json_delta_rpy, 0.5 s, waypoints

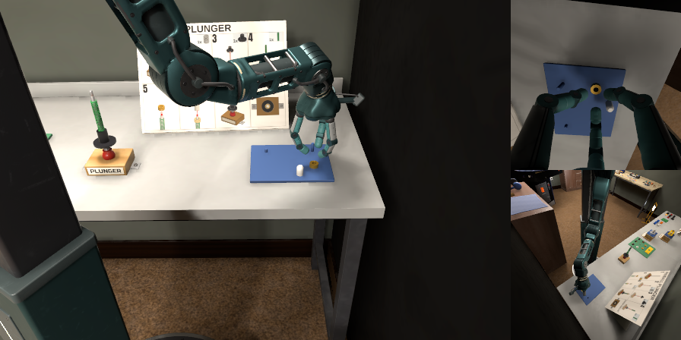R 501 -148 63, 0 0 -100, -99 -13 0, 29, tips 0 -23 152, 20 11 153, -19 11 153. Base. Camera -256 -487 585, 67 46 -58, 55 -84 -2

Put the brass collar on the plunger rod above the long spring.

{"arm": {"position": {"x": 0.2, "y": -0.2, "z": -39.7}, "grip": 0.20, "thumb": {"thumb_x": 0.0, "thumb_y": -0.3, "thumb_z": 0.1}, "index": {"index_x": 0.2, "index_y": 0.7, "index_z": 0.2}, "middle": {"middle_x": -0.5, "middle_y": 0.2, "middle_z": 0.2}}, "base": {"forward": -0.3, "left": 0.0, "turn_left": 0.0}}
